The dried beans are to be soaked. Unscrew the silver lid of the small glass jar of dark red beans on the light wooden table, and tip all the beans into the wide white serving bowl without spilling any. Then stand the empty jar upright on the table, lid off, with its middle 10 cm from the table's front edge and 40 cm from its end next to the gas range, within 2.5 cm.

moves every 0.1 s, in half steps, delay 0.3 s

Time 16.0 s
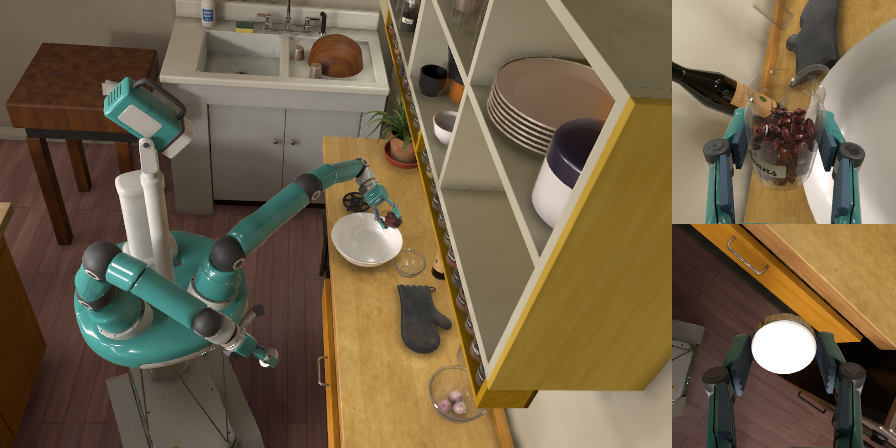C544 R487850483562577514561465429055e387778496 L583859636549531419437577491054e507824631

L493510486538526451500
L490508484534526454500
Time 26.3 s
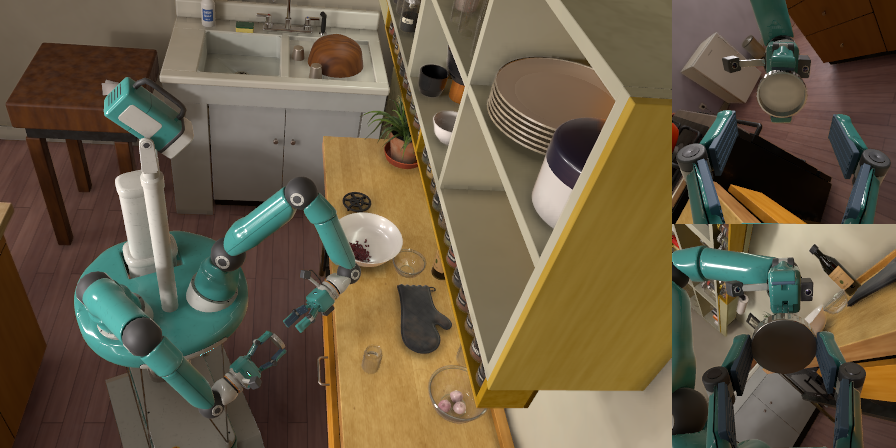C544 R491861501566473570563571468055e411818472 L504856514433527431460565565078e502785578

L476506476
L468508470
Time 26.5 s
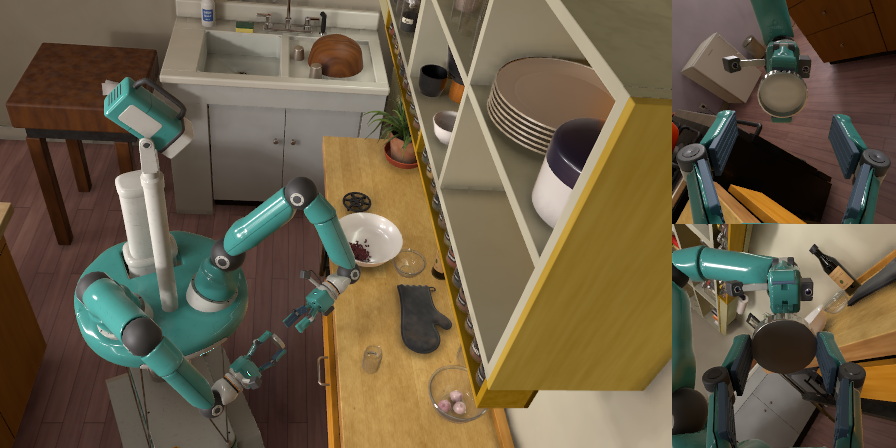C544 R491861501566473570563571468055e411818472 L503856514433527431460565565078e502785578

L468508470500498500500
L473508472500498500460
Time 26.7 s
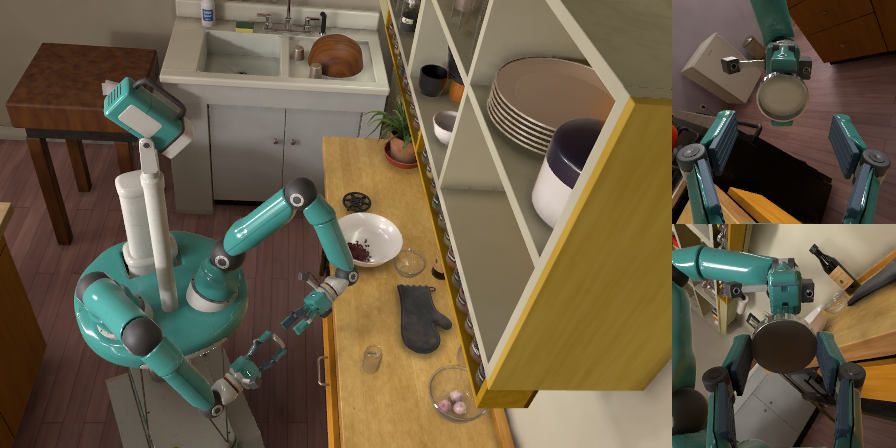C544 R491861501566473570563571468055e411818472 L502857512433527431460565565078e502785578

L482504481500500500460
L489502491500500500460
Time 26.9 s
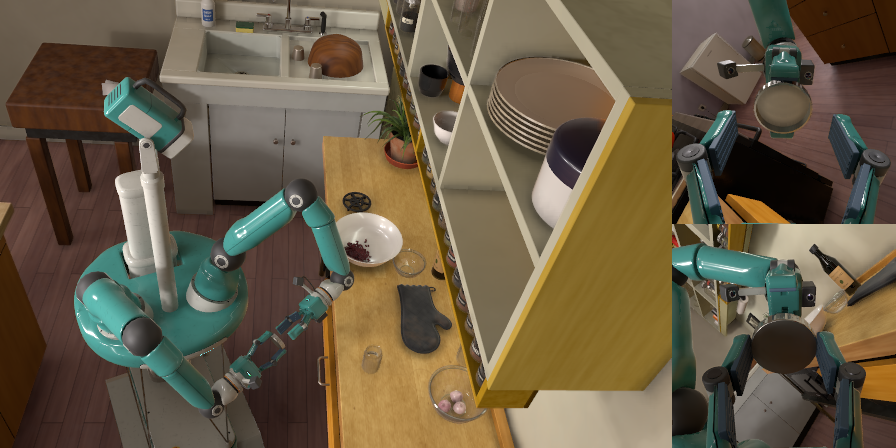C544 R491861501566473570563571468055e411818472 L498858508433527431460565565078e502785576

hold
L497498501500500500460
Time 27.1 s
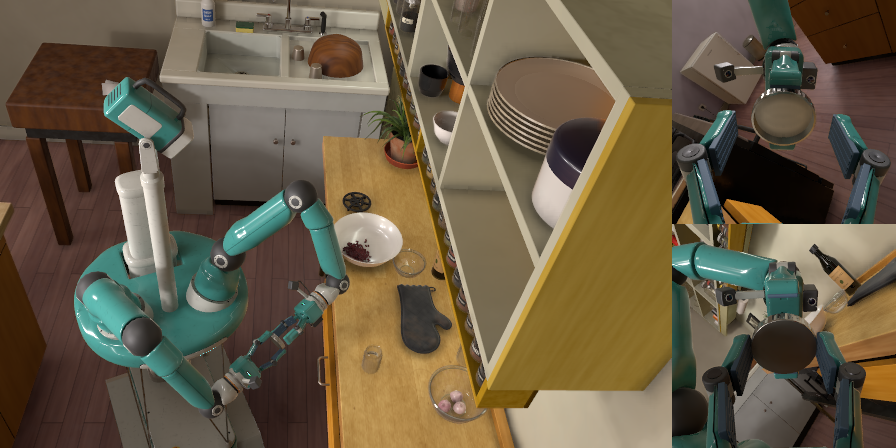C544 R491861501566473570563571468055e411818472 L495859505433527431460565564078e502785575

L500498500500500500460
L500498500500500500490
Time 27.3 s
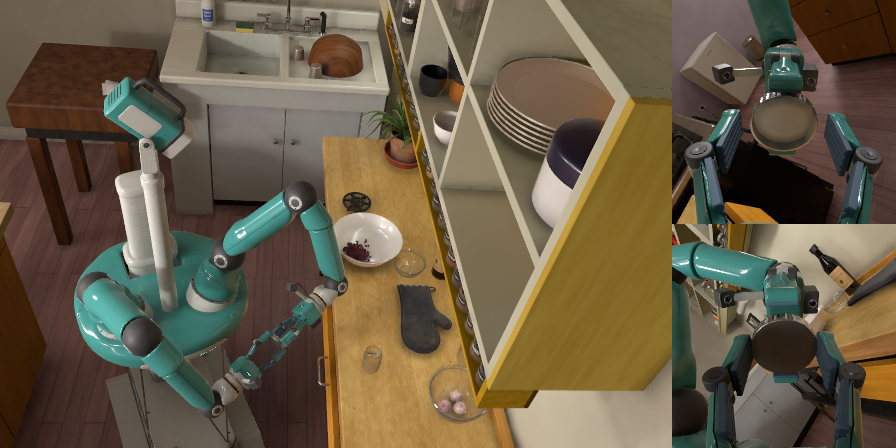C544 R491861501566473570563571468055e411818472 L494859505433527431459565564059e503785574

L499498502500500500490
L499498502500500500490
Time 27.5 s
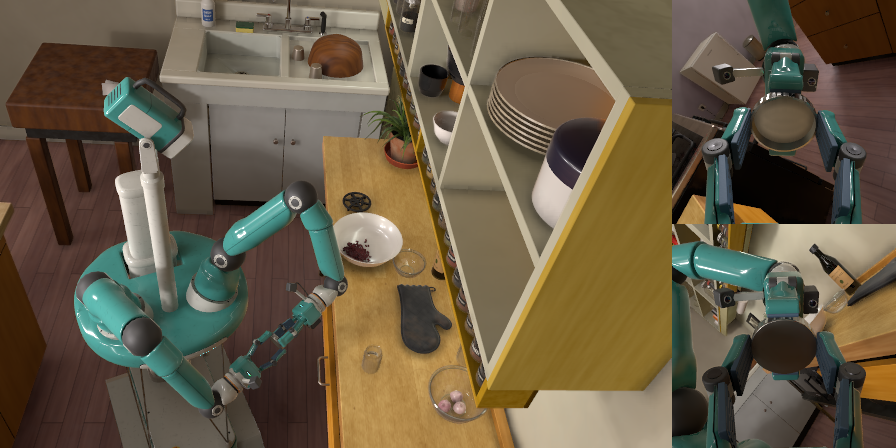C544 R491861501567473570563571468055e411818471 L494859505433527431459565564055e503785574

hold
hold
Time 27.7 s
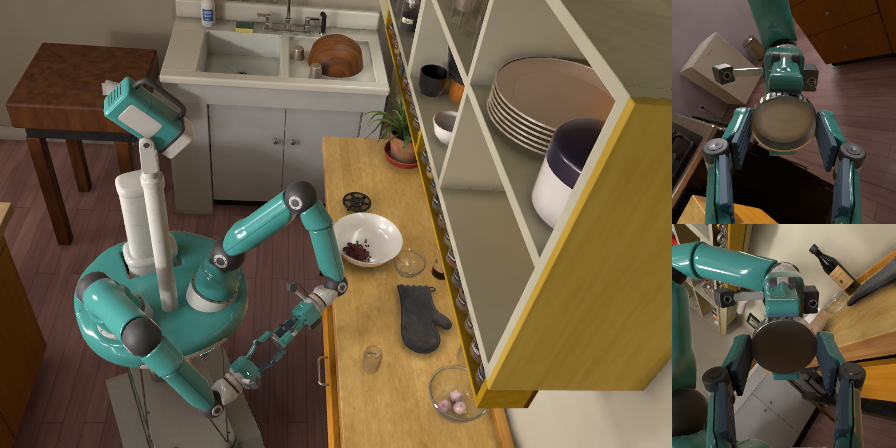C544 R491861501566473570563571468055e411818471 L494859505433527431459565564054e503785574

hold
hold
R499496502500500500513
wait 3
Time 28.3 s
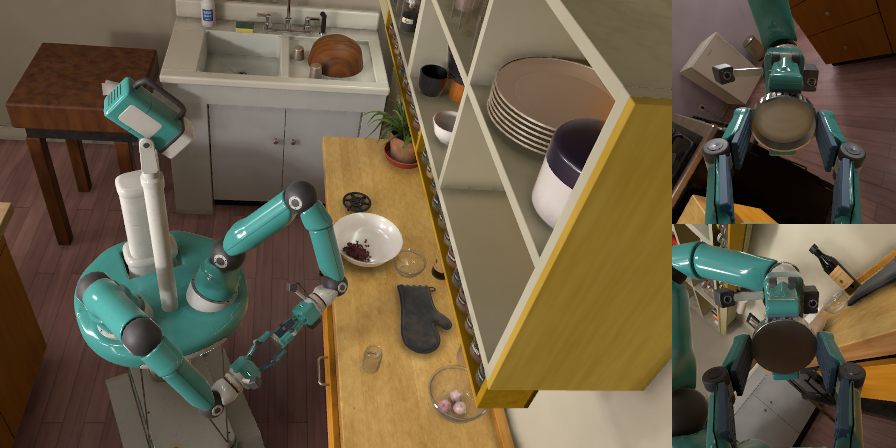C544 R491861501566473570563571468055e411818472 L494859505433527431459565564054e503785574

R497500497500500500528 L503496503
R490504489 L507496508501500498500
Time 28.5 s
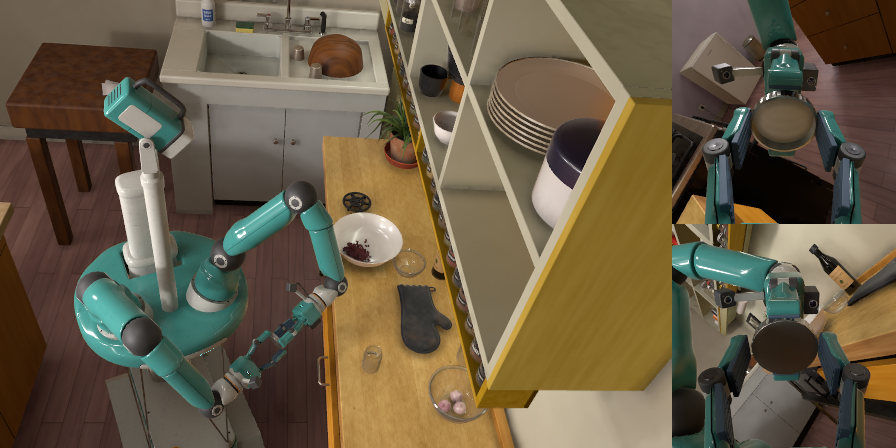C544 R491861501567473570563571468064e411818472 L494860505433527431459565564054e503785574

R478506481497500503500 L520498520503504493500
R464504477489496504500 L537502534507508485500
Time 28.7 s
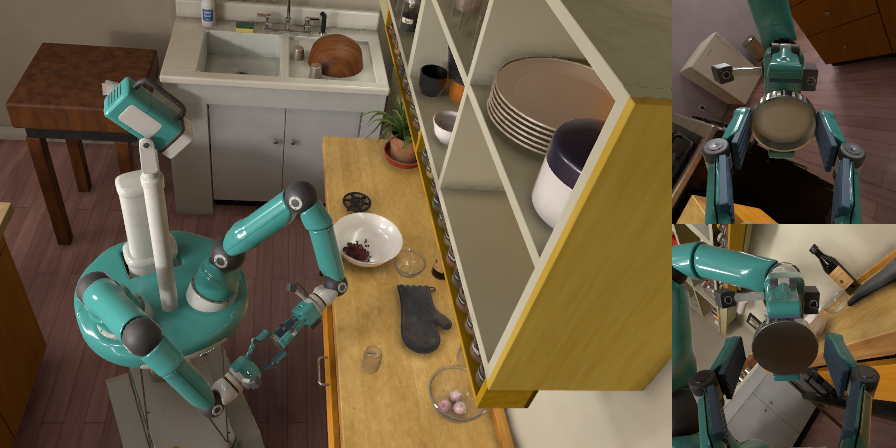C544 R491861501567473570563571468068e411818472 L494860505433527431459565564054e503785574

R455500477476492504500 L555510549512514475500
R452494485463488509500 L571518561517520464500
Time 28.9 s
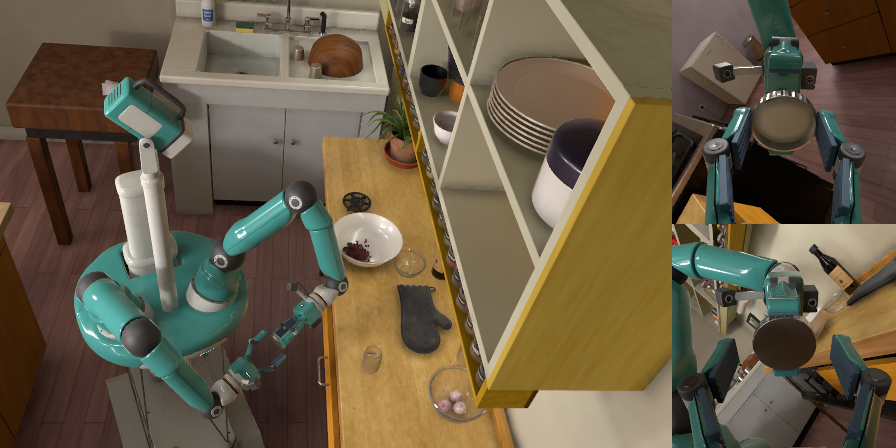C544 R490862499567473570562571468090e409818470 L496859506433528431461565565054e502785575

R453488492450486513500 L581524568520522456500
R452484498441486513500 L586530572522524451500
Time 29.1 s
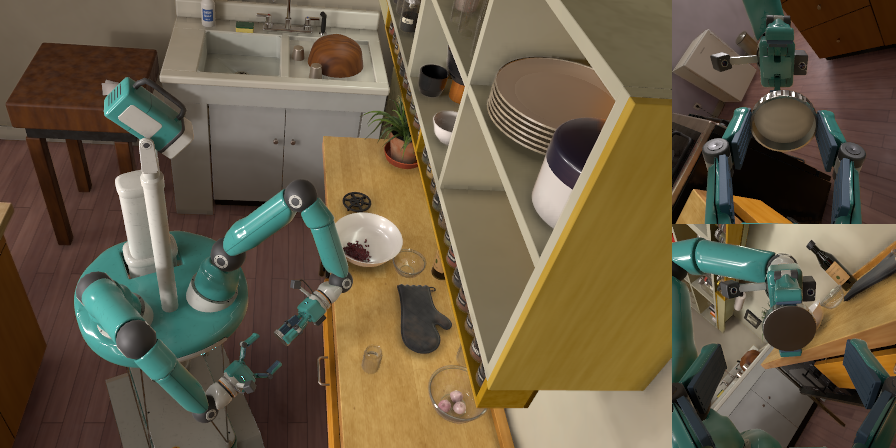C544 R486862497566476571562571466096e407817469 L499860509433533433465565567054e502785576

R453482503436486510500 L588532573524526447500
R454482503432488509500 L588530571524526447500
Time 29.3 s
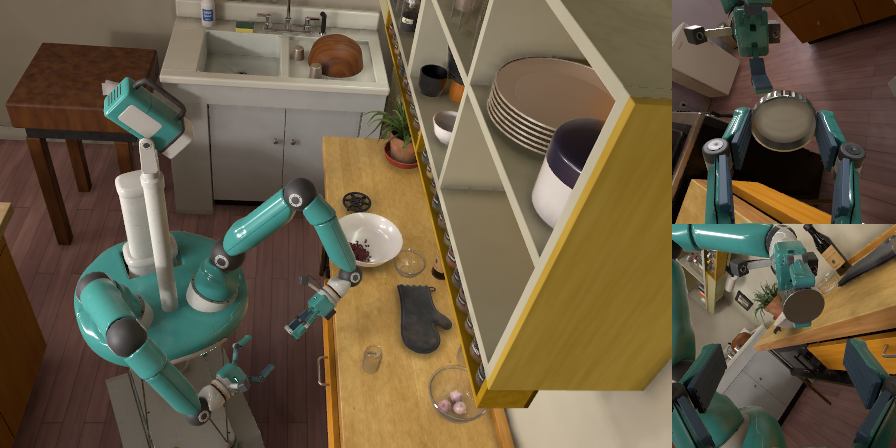C544 R481862495564488576561568459096e402812468 L507862515434545441479565573054e502784577

R454482503429490505500 L588530571524526447500
R453480501429490501500 L590530572524524447500
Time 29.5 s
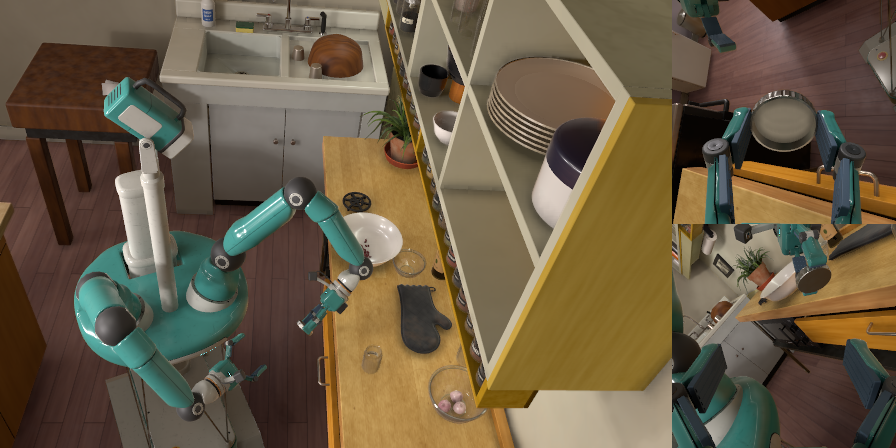C544 R475860495559514580561557445096e393799473 L519866525440566454502559581054e502784578

R452478500429492496500 L590528572526524448500
R452478500428494494500 L588528571526526448500
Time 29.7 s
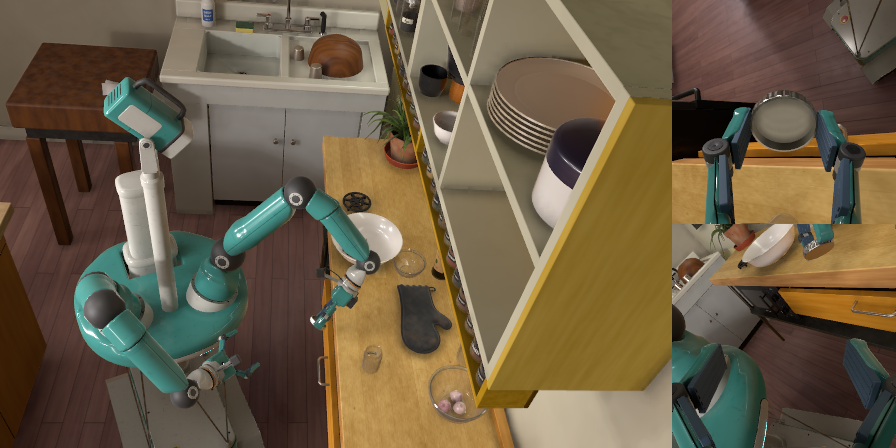C544 R471859495556531577561547437096e390794476 L526869531448577463516552584054e502784578

R456480500432496491500 L583532564524524452500
R461480500440496488500 L570540554519520458500
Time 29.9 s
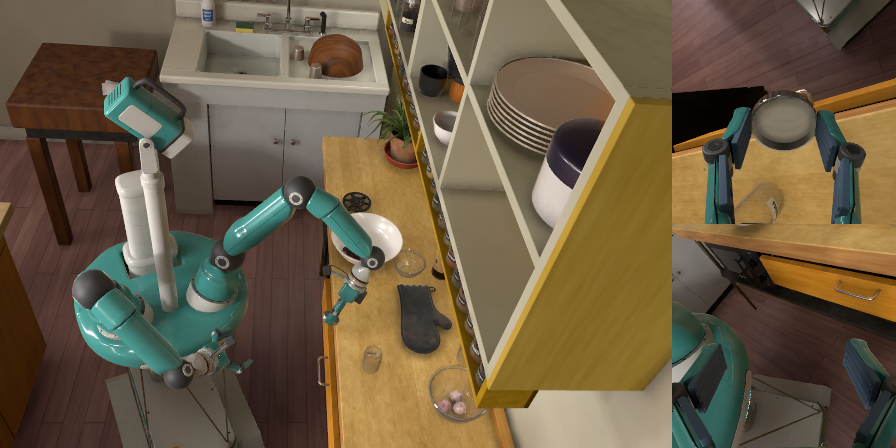C544 R466857495553551568564528428096e383785483 L536873539461588474533540586054e502784579

R470484499452498489500 L551546538514514469500
R481488498466498493500 L530550525511510481500
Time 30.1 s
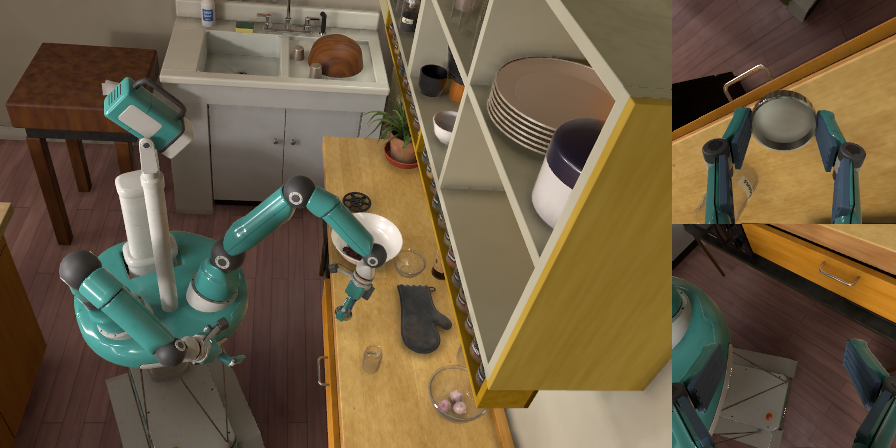C544 R459854495554569548566500425096e370775495 L548877549481597489550519584054e502784579

R490492498482498496500 L517546512505506489500
L505536502
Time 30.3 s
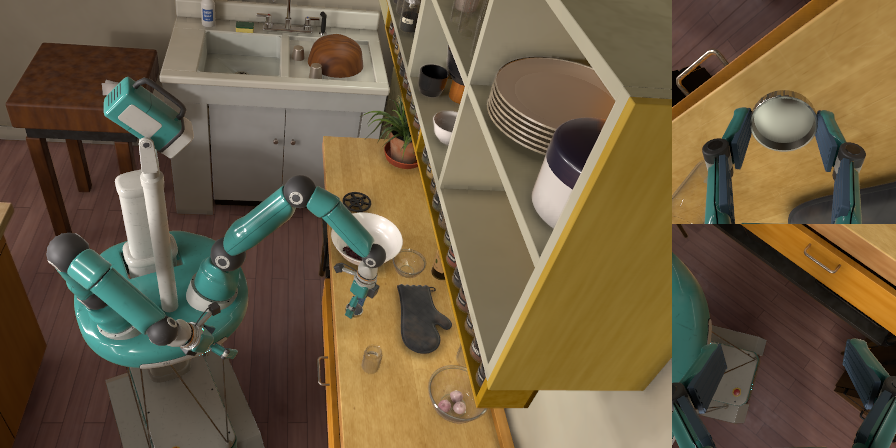C544 R456853494557574536567485427096e366773498 L554880553491599495556509582054e502785579

L500524500
R499500502500500500500 L499512502
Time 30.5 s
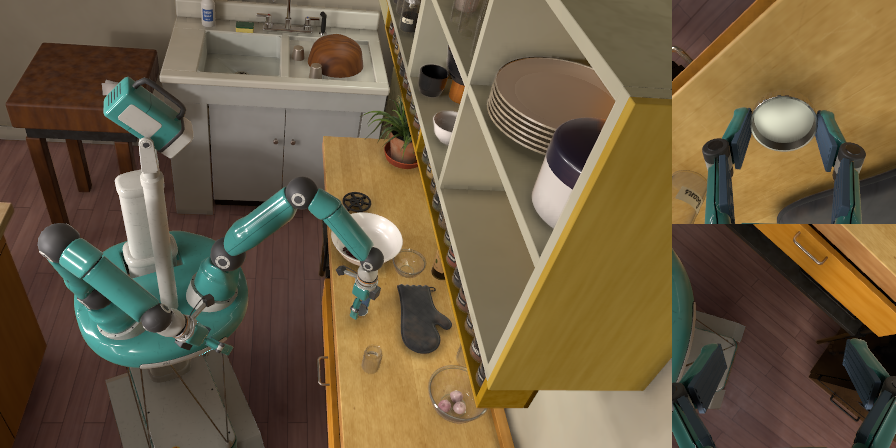C544 R453851494559576525566471431096e360771503 L558887557499600500560500580054e505787579

L499504502
hold
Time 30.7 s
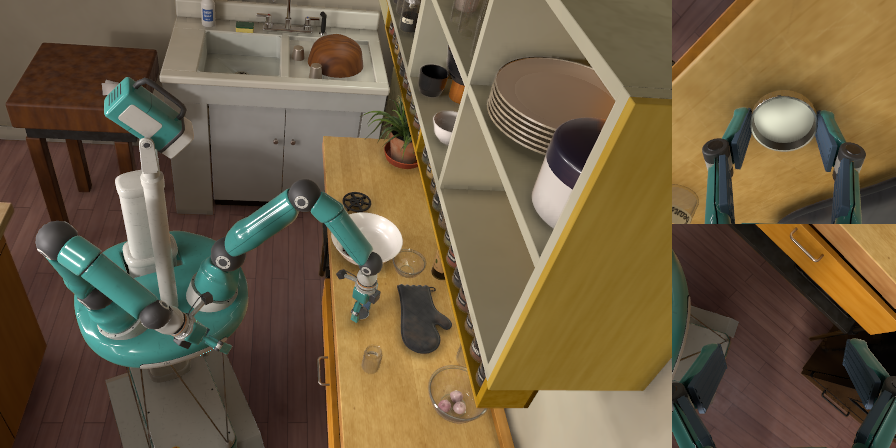C544 R453851494560576524566470431096e360771503 L558890557500600500560500580054e505787578

hold
L500498500502500501514
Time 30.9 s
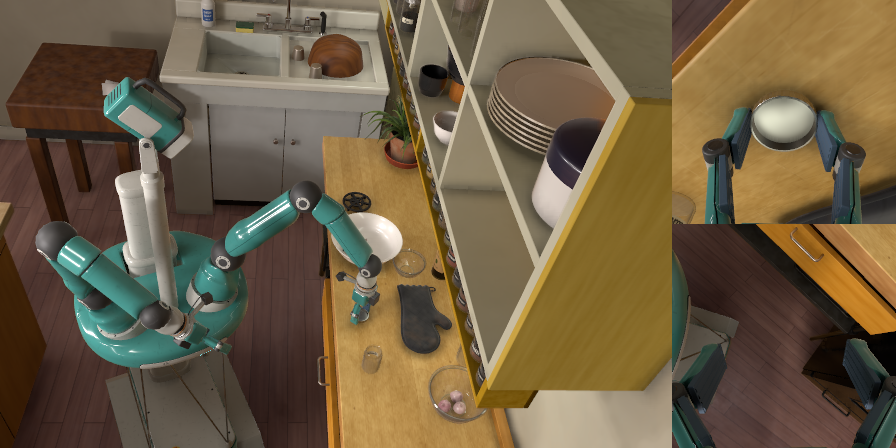C544 R453851494560577524566470431096e360771503 L558892557501600500560500580054e506788578

hold
hold
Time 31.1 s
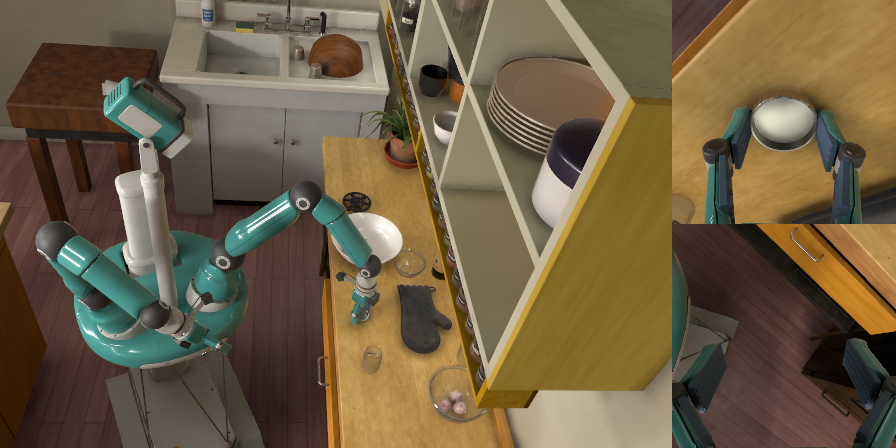C544 R453851494560576524566470431096e360771503 L558892557501600500560500580054e506788578

hold
hold
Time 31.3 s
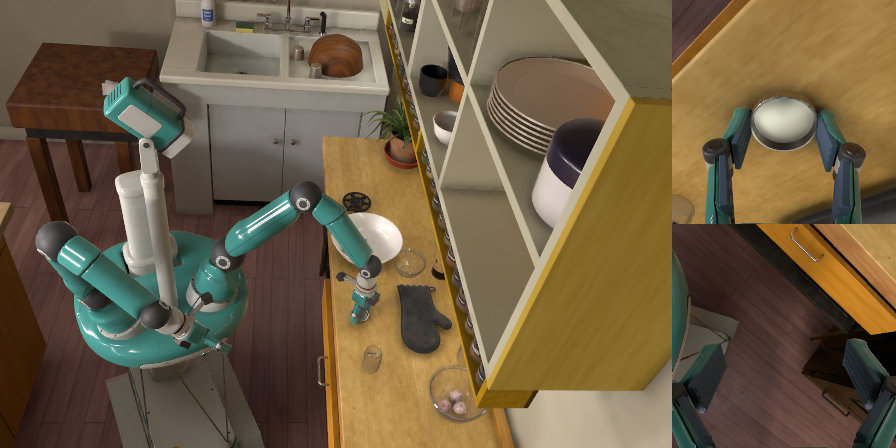C544 R453851494560576524566470431096e360771503 L558892557500600501560499580057e507788578

hold
L498492499498500499509
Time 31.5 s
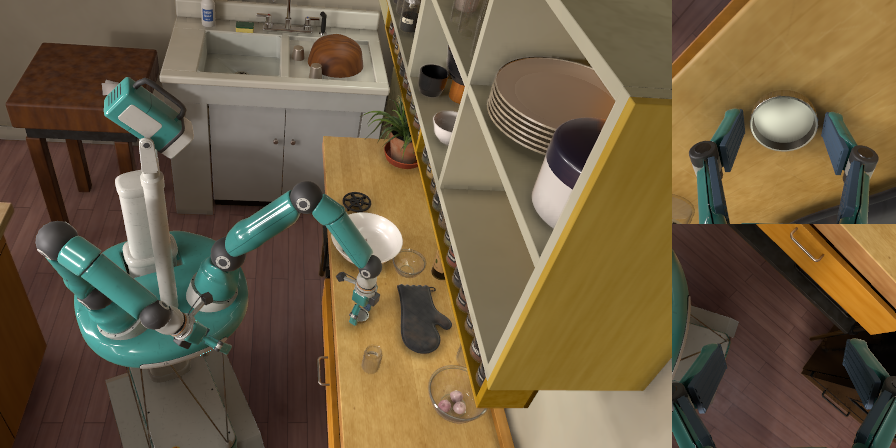C544 R453851494560576524566470431096e360771503 L558892557500600501560499580069e507788578

L498482499
L499468502501502498500
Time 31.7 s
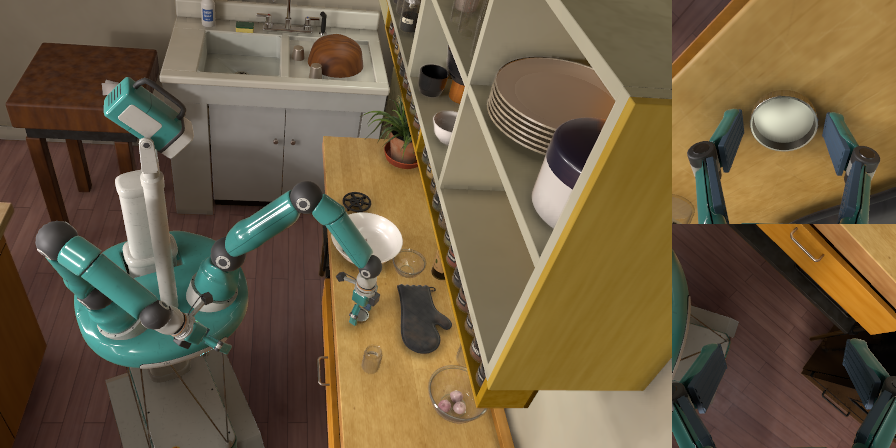C544 R453851494560576524566470431096e360771503 L558892557500600501560499580068e507788578

L499452502505506498500
L497444501510516493519
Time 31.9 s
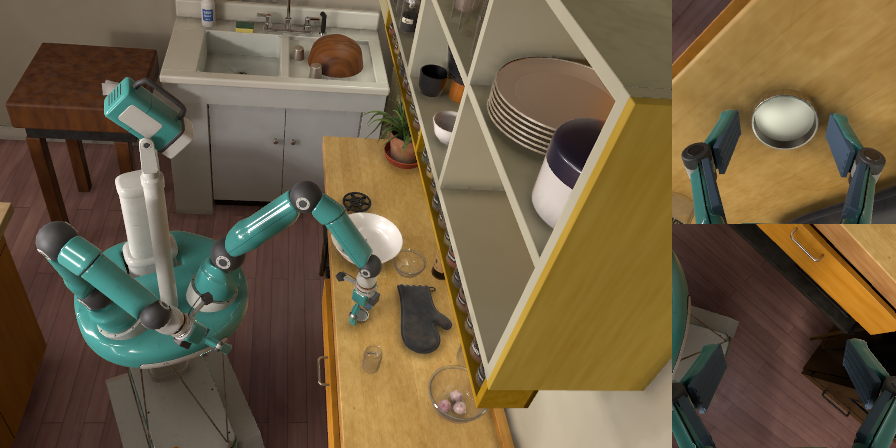C544 R453851494560576524566470431096e360771503 L558891557501600500560500580077e506788578

L495440502515526487500
L489444504522540481500
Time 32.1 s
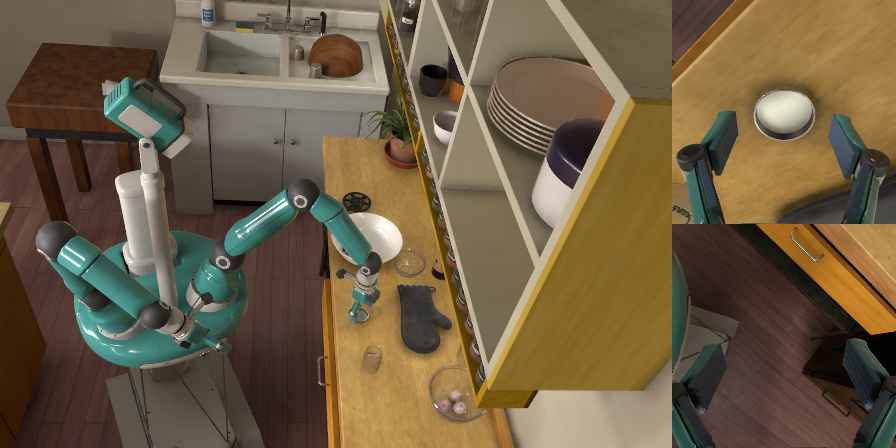C544 R453851494560577524566470431096e360771503 L558886557501600502562498579077e503786579

L489454506529552476500
L489460506531560470500
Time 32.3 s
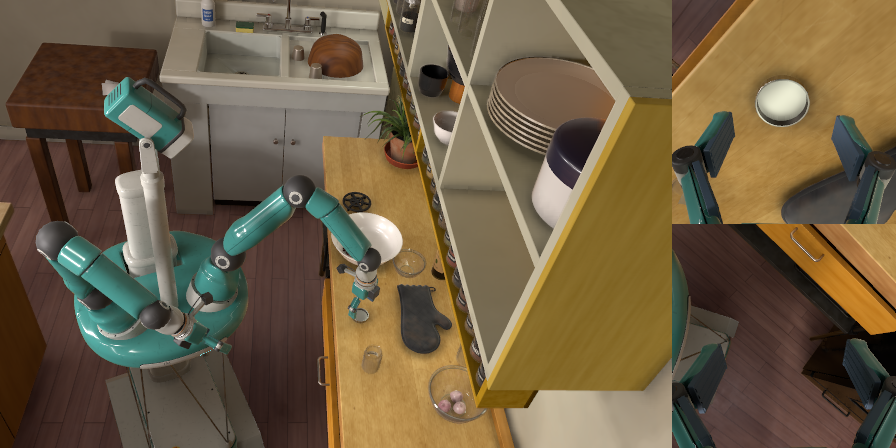C544 R453851494560577525566470431096e360771503 L558881557505600505567493574087e501784579

L488460503529564469500
L488460503529566471500
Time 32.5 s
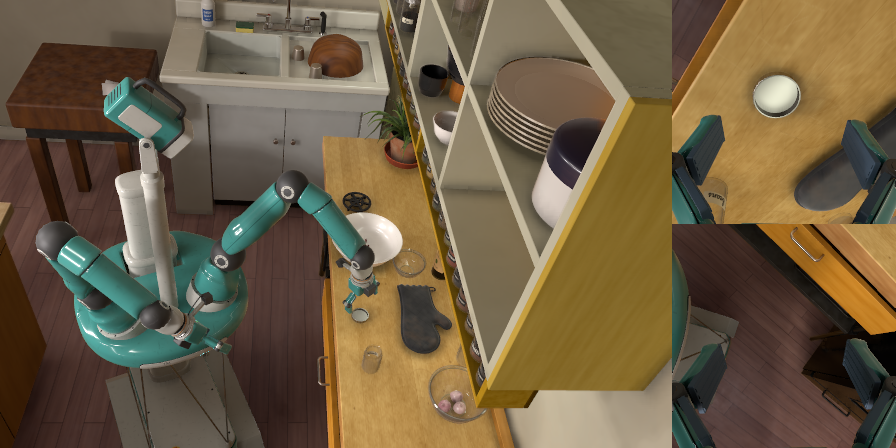C544 R453851494560577525566470431096e360771503 L556875558518597515580477555096e494779580

L488460503526568472500
L488464503522566475500
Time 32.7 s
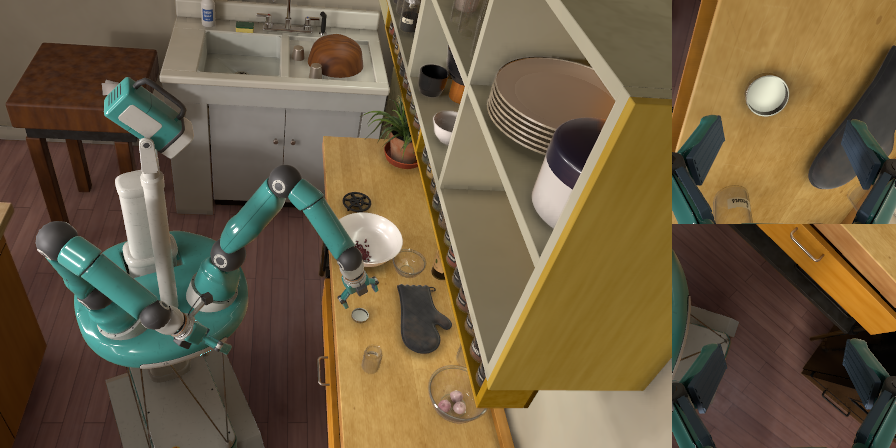C544 R453851494560577525566471431096e360771503 L555871558530594519586465537096e491777581

L488468501520558480500
L491474500516546485500
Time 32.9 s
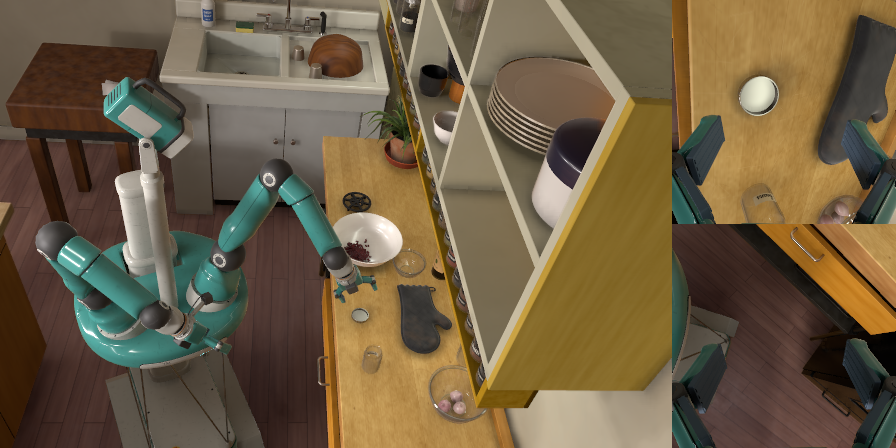C544 R453851494560577525566471431096e360771503 L554867558545587519588453510096e484774583

L496482500509530489500
L497490501504516495500
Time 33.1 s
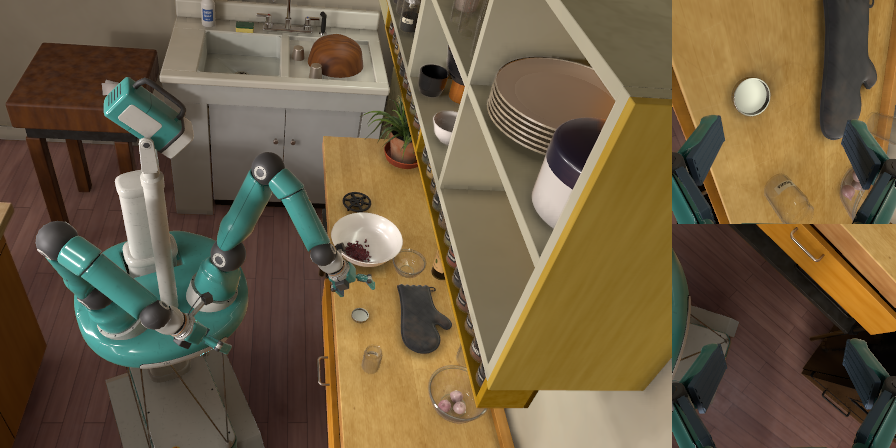C544 R453851494560577525566471431096e360771503 L552864558556581513582445485096e478772587

hold
hold
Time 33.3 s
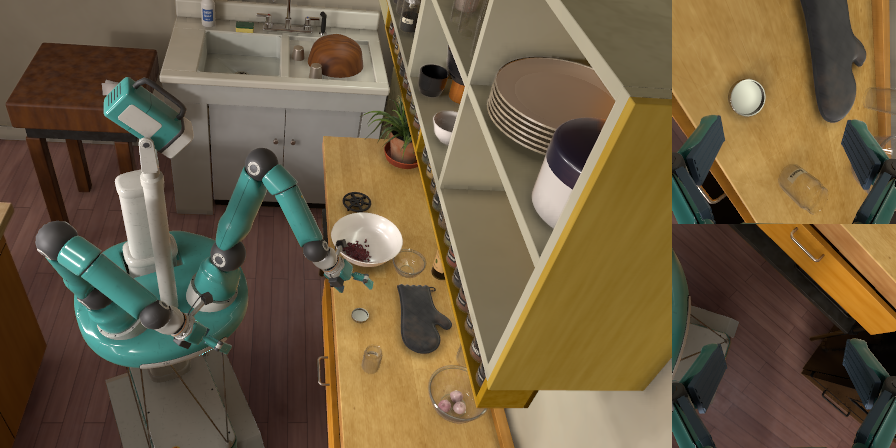C544 R453851494560576525566470431096e360771503 L551861558562578508576443469096e473771590

L500498500500500500500
hold
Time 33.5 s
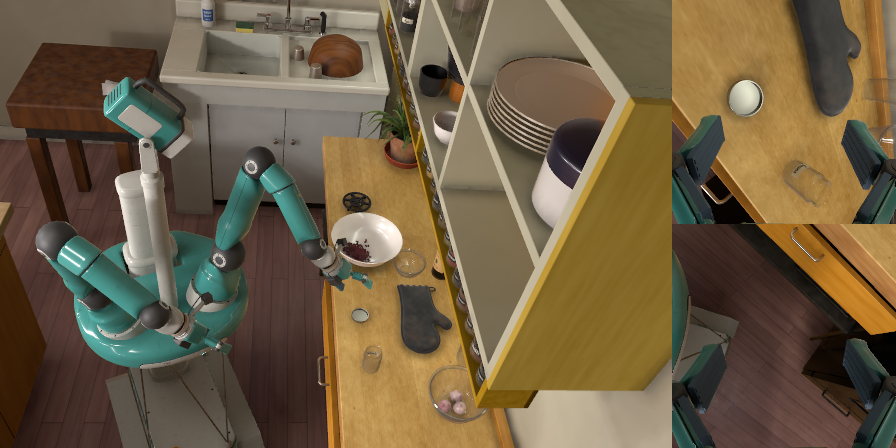C544 R453851494560576525566470431096e360771503 L551860558564577506574442465096e471771591

hold
hold
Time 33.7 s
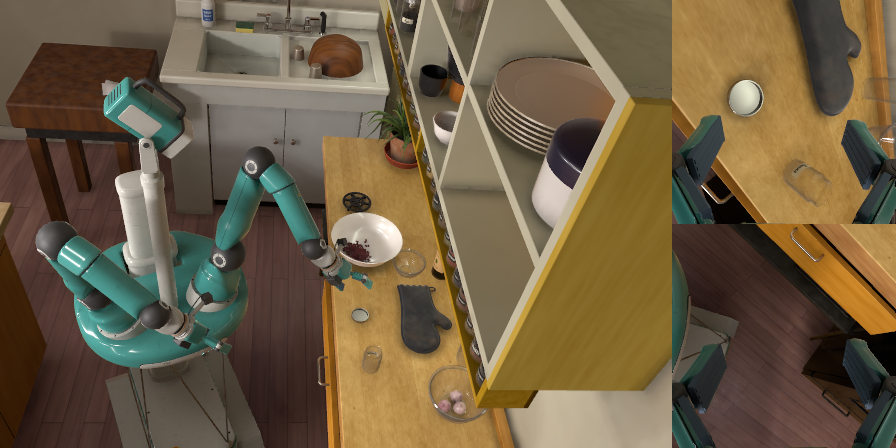C544 R453851494560576524566470431096e360771503 L551861558564577506574442465096e471771591

hold
hold
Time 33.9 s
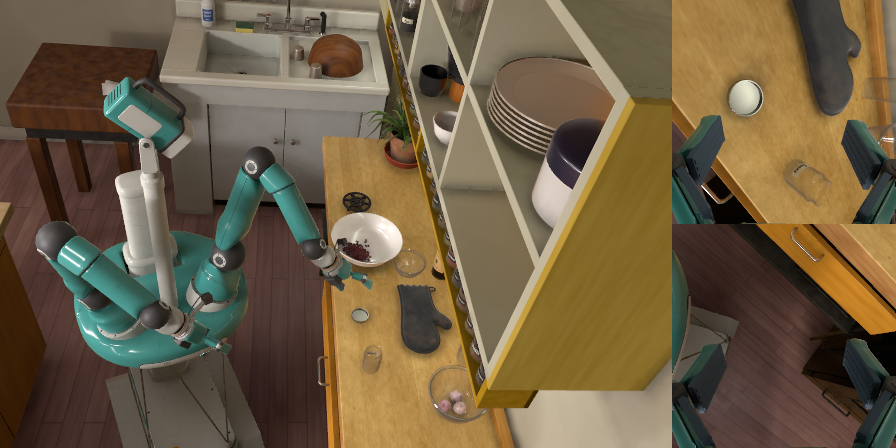C544 R453851494560576524566470431096e360771503 L551860558564577506573442465096e471771591

hold
hold
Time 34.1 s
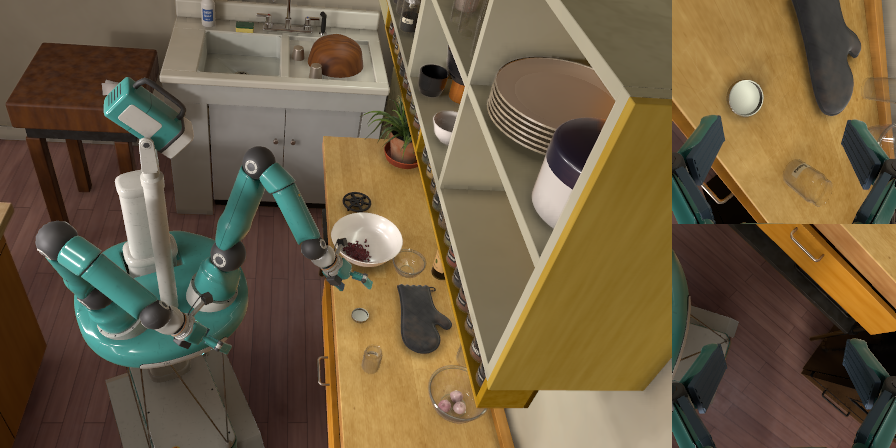C544 R453851494560576524566470431096e360771503 L551860558564577506573442465096e471771591

hold
hold
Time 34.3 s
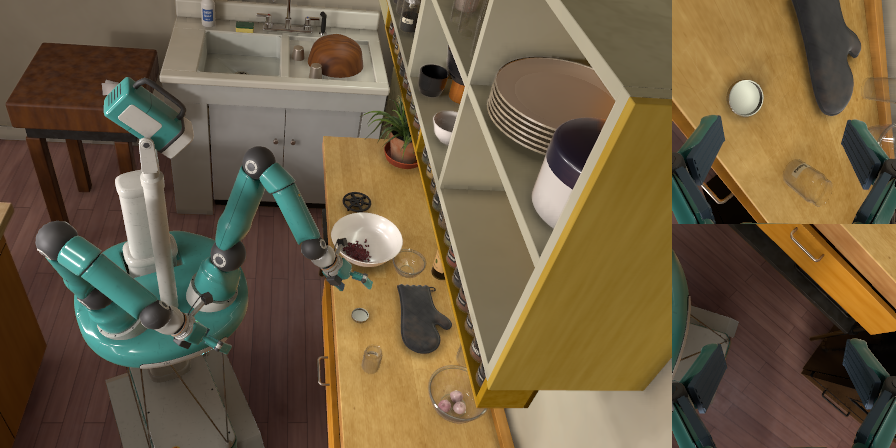C544 R453851494560576524566470431096e360771503 L551860558564577506574442465096e471771591

done
